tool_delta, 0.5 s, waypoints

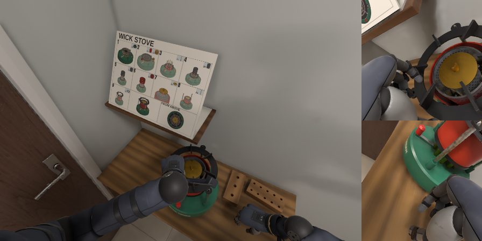R 239 757 165, 0 100 0, -80 0 60, 13, tips 15 27 125, 15 67 126, 6 43 74, -10 40 66, -21 40 59. L -12 599 300, -3 99 10, 3 10 -99, 42, tips 15 -7 124, 16 -86 125, 6 -43 74, -10 -40 65, -22 -38 59. Base. Camera 869, 0 72 69, 100 0 0

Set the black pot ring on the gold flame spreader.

R500500500500500500501t500500500i500500500m500500499l500500499 L331444565500500500501t500500500i500501500m500500500r500500500l500500500 B500500500
